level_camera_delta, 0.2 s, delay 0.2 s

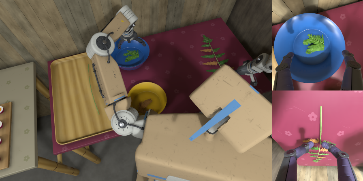R 487 870 569, -9 91 40, -97 0 -23, 20, tips 0 -19 146, 0 18 147. L -74 828 753, 6 97 25, 100 -7 3, 126, tips 0 75 146, 0 -74 147. Base. Camera 949, -5 88 48, 100 6 0

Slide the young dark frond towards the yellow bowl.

R488546498501497501501i500501500 L500500500t500500500i500500500 B500500500
